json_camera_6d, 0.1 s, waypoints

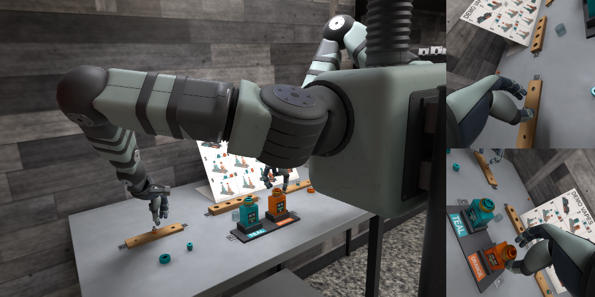R 166 118 887, 8 96 25, -78 -10 62, 37, tips 12 13 104, 20 63 105, 5 63 105, -8 35 51. L -182 203 827, 8 97 23, -16 24 -96, 28, tips 13 -19 104, 20 -59 105, 5 -60 105, -9 -34 55. Base. Camera 451, -7 -97 -24
{"right": {"position": [0.166, 0.118, 0.887], "rotation": [-0.624, 0.245, -0.742, -0.777, -0.102, 0.621], "gripper": 0.037, "thumb": [0.012, 0.013, 0.104], "index": [0.020, 0.063, 0.105], "middle": [0.005, 0.063, 0.105], "ring": [-0.008, 0.035, 0.051]}, "left": {"position": [-0.182, 0.203, 0.827], "rotation": [0.984, -0.041, -0.171, -0.156, 0.241, -0.958], "gripper": 0.028, "thumb": [0.013, -0.019, 0.104], "index": [0.020, -0.059, 0.105], "middle": [0.005, -0.060, 0.105], "ring": [-0.009, -0.034, 0.055]}, "base": [0.000, 0.000, 0.000]}

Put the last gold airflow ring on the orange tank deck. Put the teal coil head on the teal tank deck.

{"right": {"position": [0.176, 0.090, 0.903], "rotation": [-0.624, 0.245, -0.742, -0.778, -0.102, 0.620], "gripper": 0.041, "thumb": [0.012, 0.011, 0.104], "index": [0.020, 0.065, 0.105], "middle": [0.005, 0.066, 0.105], "ring": [-0.008, 0.034, 0.054]}, "left": {"position": [-0.203, 0.210, 0.845], "rotation": [0.997, -0.069, -0.029, -0.012, 0.237, -0.972], "gripper": 0.029, "thumb": [0.013, -0.018, 0.104], "index": [0.020, -0.060, 0.105], "middle": [0.005, -0.060, 0.105], "ring": [-0.009, -0.034, 0.056]}, "base": [0.000, 0.000, 0.000]}
